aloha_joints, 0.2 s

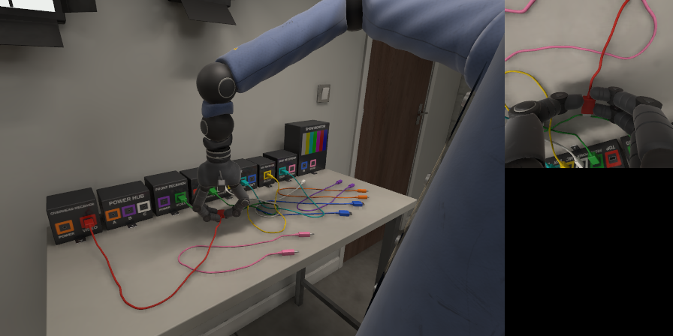R joints 113 23 -120 118 -65 4 119, 676 -70 48, 10 -5 -99, 48 88 1, 11, tips 0 -19 158, 15 11 160, -15 18 161. Torso joints 660. Base. Camera 82 250 423, 77 -55 -33, -58 -81 0
[1.976, 0.405, -2.103, 2.052, -1.138, 0.061, 2.085, 0.07, 0.000, -0.019, 0.158, 0.015, 0.011, 0.160, -0.015, 0.018, 0.161, 0.660, 0.000, 0.000, 0.000]

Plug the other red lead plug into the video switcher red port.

[1.986, 0.411, -2.100, 2.025, -1.139, 0.088, 2.019, 0.00, 0.000, -0.009, 0.154, 0.015, 0.004, 0.156, -0.015, 0.008, 0.156, 0.660, 0.000, 0.000, 0.000]
